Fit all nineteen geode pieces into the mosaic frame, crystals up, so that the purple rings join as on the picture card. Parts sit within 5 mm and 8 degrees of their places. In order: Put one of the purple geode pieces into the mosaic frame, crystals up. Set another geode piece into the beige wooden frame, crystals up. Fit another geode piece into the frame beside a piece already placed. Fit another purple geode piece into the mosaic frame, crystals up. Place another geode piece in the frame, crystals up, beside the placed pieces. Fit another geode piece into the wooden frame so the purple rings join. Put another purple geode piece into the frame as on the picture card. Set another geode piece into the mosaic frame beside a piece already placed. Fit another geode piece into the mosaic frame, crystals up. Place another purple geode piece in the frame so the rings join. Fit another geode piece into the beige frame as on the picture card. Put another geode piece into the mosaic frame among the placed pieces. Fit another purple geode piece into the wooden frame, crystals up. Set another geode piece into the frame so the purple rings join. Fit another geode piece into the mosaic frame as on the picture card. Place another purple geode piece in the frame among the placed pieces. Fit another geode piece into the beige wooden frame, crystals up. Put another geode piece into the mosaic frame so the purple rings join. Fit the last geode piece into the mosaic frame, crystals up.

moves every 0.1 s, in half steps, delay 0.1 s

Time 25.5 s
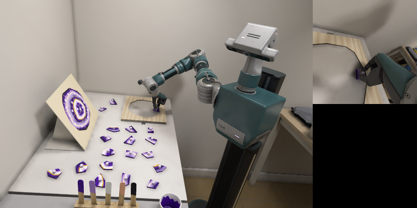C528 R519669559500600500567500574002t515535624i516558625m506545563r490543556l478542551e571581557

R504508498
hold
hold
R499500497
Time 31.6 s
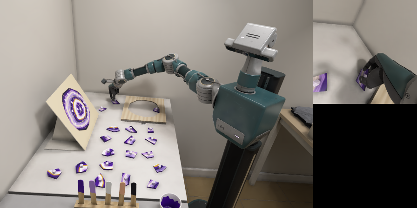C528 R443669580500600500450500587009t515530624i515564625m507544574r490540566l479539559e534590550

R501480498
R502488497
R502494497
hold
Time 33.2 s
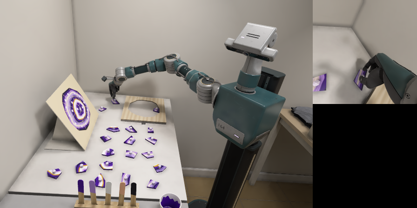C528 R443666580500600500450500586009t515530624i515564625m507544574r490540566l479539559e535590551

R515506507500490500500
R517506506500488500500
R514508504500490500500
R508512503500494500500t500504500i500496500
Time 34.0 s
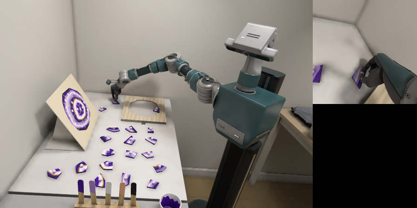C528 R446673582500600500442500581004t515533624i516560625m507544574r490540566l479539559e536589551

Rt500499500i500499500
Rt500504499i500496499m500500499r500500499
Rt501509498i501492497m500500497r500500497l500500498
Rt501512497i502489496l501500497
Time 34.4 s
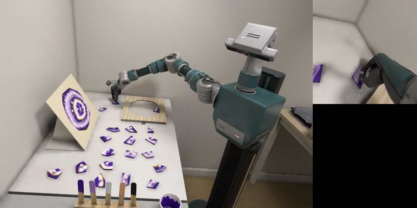C528 R446673582500600500442500582003t515533624i516558625m507544574r490540566l479539559e536589551

R501492498m500500497r500500497
R501472498i501493498m500500497r500500497l501501497
R502448497500498500500t500504499i500498499m500500497
R505432496500494500500t500505499i500496499m500500497r499500497l500500498
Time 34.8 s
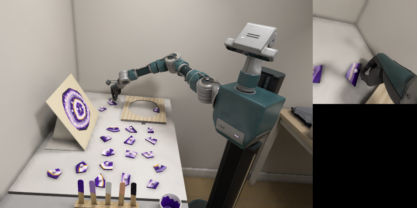C528 R446670582500600500442500581000t516540623i517552623m507544570r491540562l479540556e538588552

R508440495500490500500t499498502i499502502m500500505r499500505l499499504
R507468497t499500501
Rt500502501i500500501r500500505l500500504
Rt500504500i500497500
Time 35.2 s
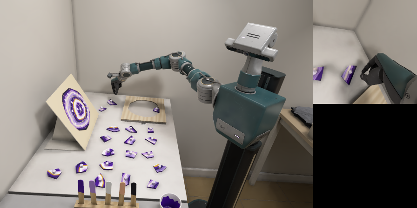C528 R447660581500600500438500579000t515539624i516554625m507544574r490540565l478539559e542587553

Rt500496500i499504500
R497500493500496500500t500489500i499510500
R490504489500492500500t500490500
R479516481502486501500
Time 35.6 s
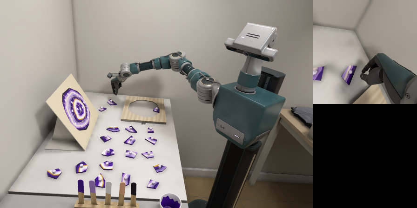C528 R447661581500600500437500577002t515534624i516559625m507544574r490540566l479539559e541587553

R470526476502482501500
R475526479500486500500
R486518489500492500500
R497508493
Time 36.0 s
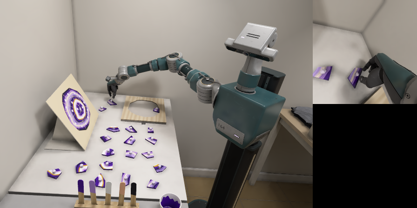C528 R441665577500600500429500571009t515530624i515563626m507544574r490540566l479539559e537589551

hold
hold
hold
R501502498499512502500
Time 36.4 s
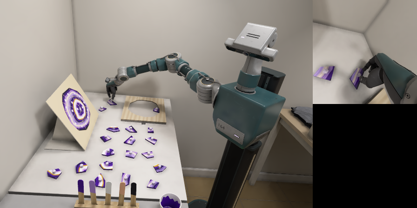C528 R441666577500600500429500570009t515530624i515563626m507544574r490540566l479539559e537589551

R501504498499526502500
R502506497500540500500
R503508495500548500500
R503508495500544500500
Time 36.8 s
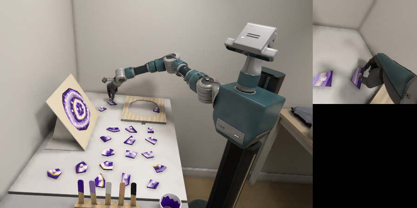C528 R441667577500600500445500583009t515530624i515563626m507544574r490540566l479539559e534589550

R502508497500534500500t500504500i500497500
R503516499500518500500t500506500i500495500
R503526499i500495500
R502522497t500505500i501494500
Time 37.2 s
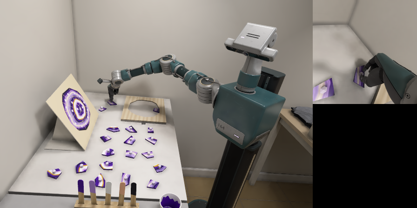C528 R441671577499600500463500593002t515535625i516559626m507544574r490540566l479539559e528591547

R504512498t500501500i500499500
R503504499t501505498i501494498m500500499r500500499
Rt501510496i502490496m500500497r500500497l500500498
R502502497501500498500t501513495i502487495l501500497
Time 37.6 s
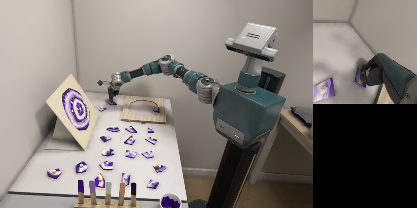C528 R441673577499600500463500593002t515535624i516558626m507544573r490540565l479539559e528592547

R502502497m500500497r500500497
R502502497500500500500m500500497r500500497l501501497
Rt501512496i502489496m500500497r500500497
Rm500500497r500500497l500500498
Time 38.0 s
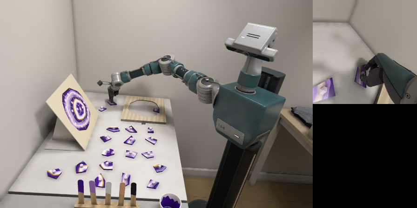C528 R441673577499600500463499593001t515535624i516557625m507544570r490540561l479540555e527592547

R502498497m500500497r500500497l500500498
R502482497
R501460498t501513496m500500497r500501498l500501498
R506438499500496500500
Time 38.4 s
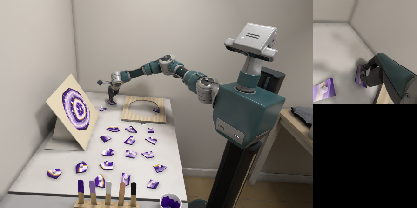C528 R441669577500600500463500593001t515535624i516557625m507544567r490540558l479540553e529591548

R509432497500492500500m500500497r500501498l500501498
R515448495500480500500
R520470494500466500500e543490518
R529488492500450500500t502512496m500501499r499502499l500501499e557494522
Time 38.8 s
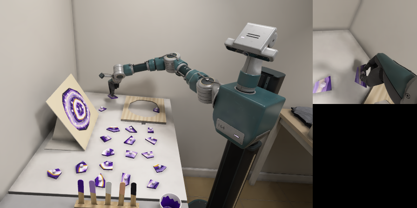C528 R443659576500600500450500587001t515535624i516558625m507544564r490541557l478541551e537588551

R535496489500438500500e564490522
R539498487499434502500
R539498487499432502500
R539500487500432500500
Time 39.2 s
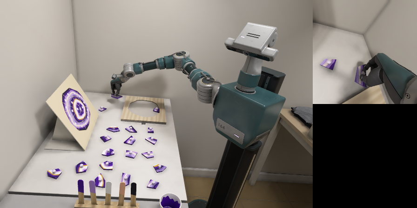C528 R450659574499600500421499561001t515535624i516558625m507545563r490543556l478542550e547586555

R539498487500432500500
R539498487500432500500e548532510
R539498487500430500500
R539500487498430499500
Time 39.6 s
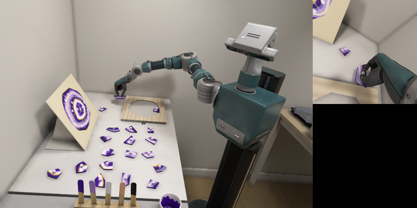C528 R459659572499600500401499510001t515535624i516558625m507545563r490543556l478542550e562590558

R538498486500430500500
R538498486500430500500
R540498485500430500500
R540498485500430500500
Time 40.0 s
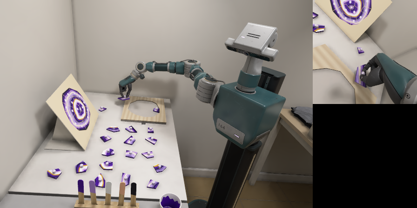C528 R467659569499600499408499462001t515535624i516558625m507545563r490543556l478542550e565600558

R539498487500430500500
R536498488500432500500
R536500488500434500500
R534508488501442498500
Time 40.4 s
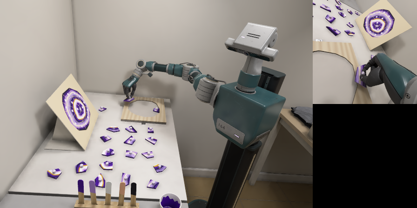C528 R475660567499600498437498423001t515535624i516558625m507545563r490543556l478542550e562604557

R526516488501452498500
R517524492501466498500
R510530495500482500500
R505530496500492500500
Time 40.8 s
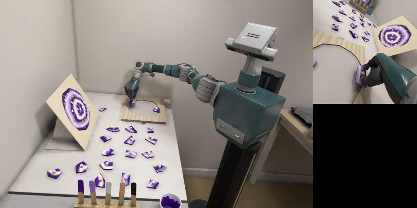C528 R479664565499600499459498409001t515535624i516558625m507545563r490543556l478542550e558605557

R503522499
R501510498
hold
hold
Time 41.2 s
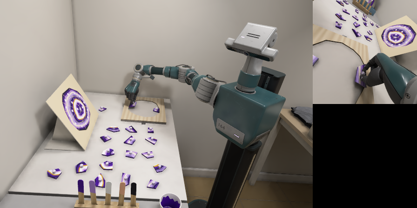C528 R479668566499600498460498409001t515535624i516558625m507545563r490543556l478542550e558606557

hold
R499502497503502499500
R498506496503506499500
R499510494503506499500
R500510496503504499500
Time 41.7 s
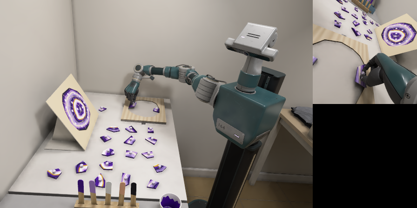C528 R478669565500600500457500410001t515535624i516558625m507545563r490543556l478542550e558607557

R501510498
R498508499
R497508498
R498506496
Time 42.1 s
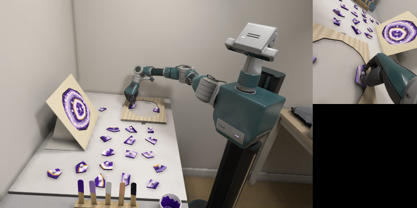C528 R478671566500600501456501410001t515535624i516558625m507545563r490543556l478542550e558607557

R498504496
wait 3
R501500498t501506498i501495498
R501498498t499500500i500499500
R501496498t500499500i500501500
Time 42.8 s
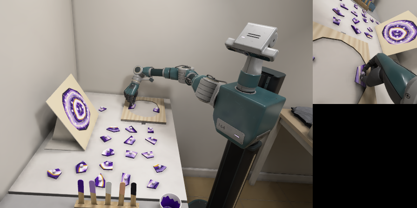C528 R478671565500600501456500410003t515534624i516558625m507545563r490543556l478542550e557607556

Rt500498500i500502500
R502496497t500498500i500502500
Rt500497500i499503500
hold
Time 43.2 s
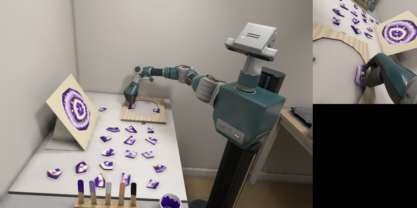C528 R478671565500600501456501410007t515531624i516561625m507545563r490543556l478542550e557607556

Ri499503500m500498503r500500503l501498504
Rm500499503r500499504l501497504
R499490497m499499507r500498507l500499504e492496497
R499474497m499500504r500499504l500499502e492480497
R502458497r500501504l500500502e494462498
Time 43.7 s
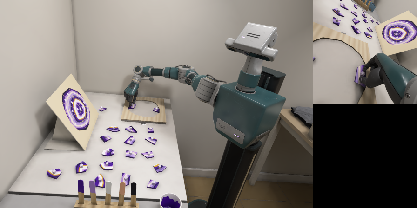C528 R478670565500600501456501410009t515530624i515564625m506544568r490541561l478540555e557605556

R502448497m500500502r500500502e494454498
R502442497m500500502r500500502l501500502e494450498
R501444498m500500502e493452500
R501456498m500500502r500500501l501500502e491462499
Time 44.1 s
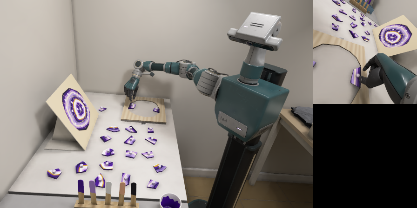C528 R478658565500600501456501410009t515530624i515564625m506543571r490541564l478539557e558595557

R499462497m500500502r500499501e489466498
R500466496m500500502l500500502e491462499
R502476497m500500502r500499501e492468497
hold
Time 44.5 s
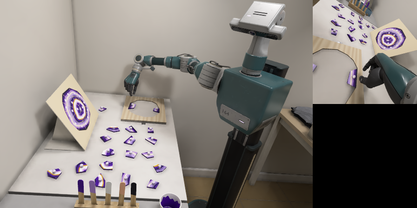C528 R478651565500600501456501410009t515530624i515564625m506543573r490540565l479539559e558587557

hold
hold
hold
hold
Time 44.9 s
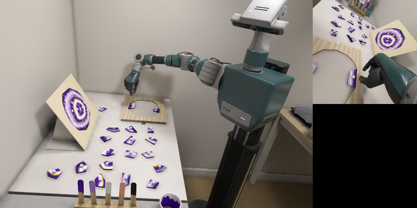C528 R478651565500600501456501410009t515530624i515564625m506543574r490540566l478539559e558587556

R502498489
R501498479502502501500
R503500454
R504500427502504504500
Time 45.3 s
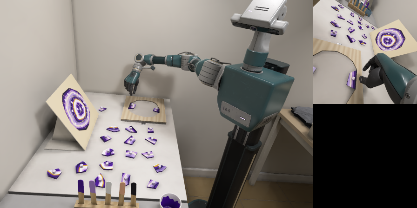C528 R478651561500600501456501410009t515530624i515564625m506543574r490540566l478539559e560587557

R506500399504506505500
R506500383506508506500
R507502371504508505500
R508504370504506505500
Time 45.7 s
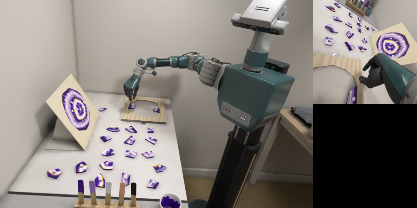C528 R479651538496600505451502413009t515530624i515564625m506543574r490540566l478539559e569585558

R505506370504506505500
R505506370505508508500
R506506368505508508500e477480502
R508506370503508507500e460480500
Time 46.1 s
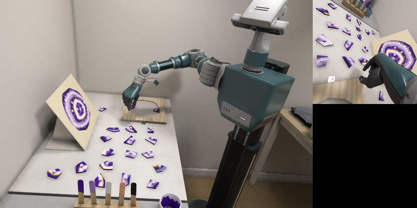C528 R480652512492599509447503416009t515530624i515564625m506543574r490540566l478539559e567580558

R505508370503508507500e438484496
R505508370504508505500e431502493
R505506370504508505500e418514487
R505506370505508508500e403518478
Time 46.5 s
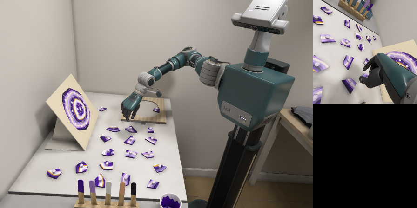C528 R482653485489599512442503418009t515530624i515564625m506543574r490540566l478539559e552580556

R505508370505508508500e381506464
R502504371503510509500e355476445
R506508368502510508500e341466419
R508512365500508507500e343480397
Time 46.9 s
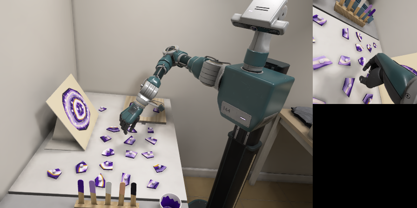C528 R483655459485597516438503422009t515530624i515564625m506543574r490540566l478539559e523577544

R508510365502508508500e356490376
R509510368503508507500e371498357
R512510367503508507500e390506349
R511510372503506507500e415512350
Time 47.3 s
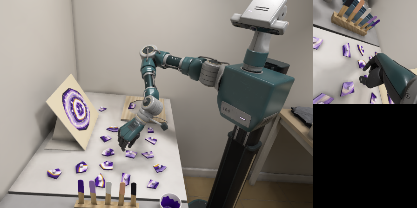C528 R484657432481596520433502426009t515530624i515564625m506543574r490540566l478539559e496576515

R511514386501506506500e441516362
R510520407501506506500
R508528439
R507532467
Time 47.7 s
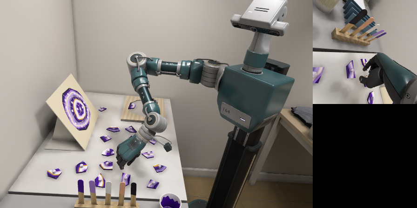C528 R485661413478595522430501428009t515530624i515564625m506543574r490540566l478539559e487579493

R504528486499500502500
R503520495
R503510499
hold
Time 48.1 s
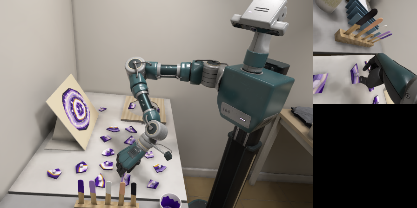C528 R485666410478595522430500428009t515530624i515564625m506543574r490540566l478539559e486584487

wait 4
R502498501
hold
hold
hold
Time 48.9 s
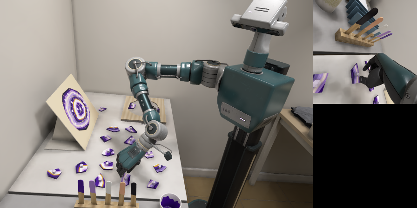C528 R485666411478595522430500428009t515530624i515564625m506543574r490540566l478539559e486583487

R502502501494498494500
R501504503487498487500
R498506506479496477500e513492558
R498506506475494472500
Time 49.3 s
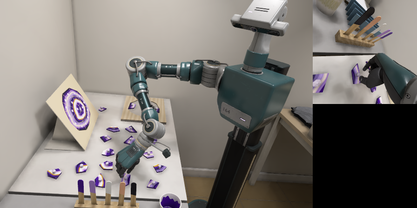C528 R485667411486598513432500427009t515530624i515564625m506543574r490540566l478539559e488583493

R498506506477496476500
R500508504483498482500t500503500i500497500
R502518501489498491500t500505500i500495500
R503526499
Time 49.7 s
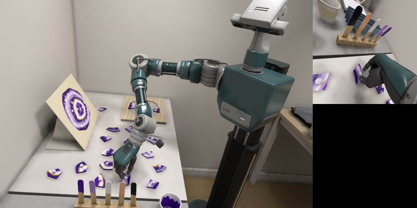C528 R485670411500600501433500425005t515532624i515562626m506543574r490540566l478539559e490583502

R503522499t500504500i501495500
R501512498500500500500t500504500i501495500
Rt501503499i501496499
Rt501508497i501493497m500500498r500500498l501500498
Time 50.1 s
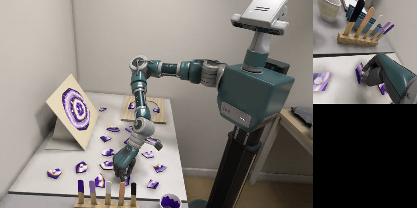C528 R485673411500600500434500425002t515534625i516558626m506543574r490540566l478539559e490585501

Rt502513495i502489495m500500497r500500497
Rt501513496m500500497l501500497
R504498500m500500497r500500497
R504482500m500500497r500500497l501500498
R503460499m500500497l500500498e501476510
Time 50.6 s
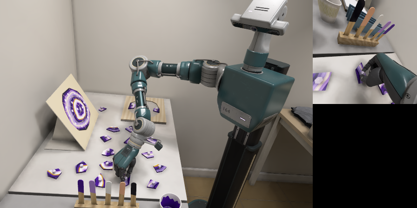C528 R485673411500600500434500425000t515535624i516558625m506543570r490540562l479539556e490585501

R501438503500502500500m500500497r500500497l500500498e503462518
R499432513500508500500
R493450536500520500500m500500497r500501497l500501498
R490474560502530501500
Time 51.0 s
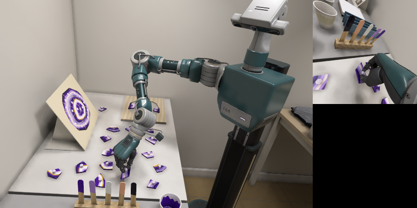C528 R484660415500600500429500430000t515535624i516558625m506544566r490540559l479540554e492579507

R487490587502542501500t502512496m500500497r500501498l500501498
R486496603500552500500
R489498609500558500500
R491500611500558500500m500501499r500501499l500501499
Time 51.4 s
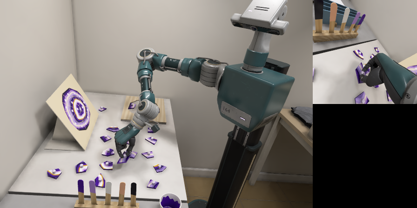C528 R481659435500600500409500459000t515536624i516558625m507544564r490541557l478541552e500579522

R495500611502558501500
R500500612502558501500
R504500612502558501500r499501499
R506500613500558500500
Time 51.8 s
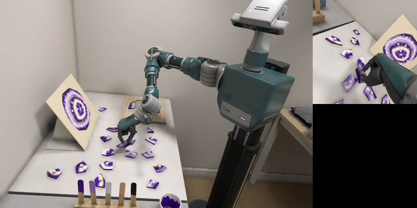C528 R480659458500600500400500500001t515536624i516558625m507545563r490542556l478542551e511578534

R510500611500558500500
R514500611502558501500
R518500612503558499500e563490543
R520498613501558498500
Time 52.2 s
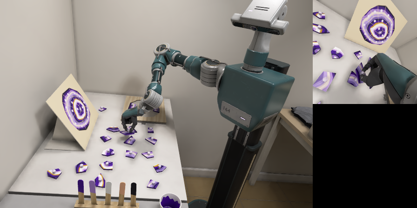C528 R482659482500600500409500541001t515536624i516558625m507545563r490542556l478542551e523575544

R524498611500558500500
R528498611502558501500
R533500612502560501500
R535498613500558500500e582504531
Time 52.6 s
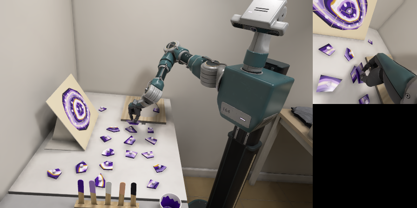C528 R488659505500600499434500575001t515536624i516558625m507545563r490542556l478542551e537572552

R539498613501558498500e589504531
R542500613500558500500e583504523
R546500613503558499500
R547498611500558500500
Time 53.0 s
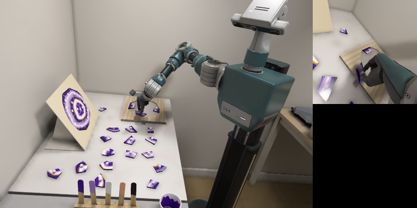C528 R496659529500600499471501596001t515536624i516558625m507545563r490542556l478542551e555572557

R552496612500558500500
R556498612501558498500e566498504
R559498612503558499500e561502501
R559500607502556501500e558506499
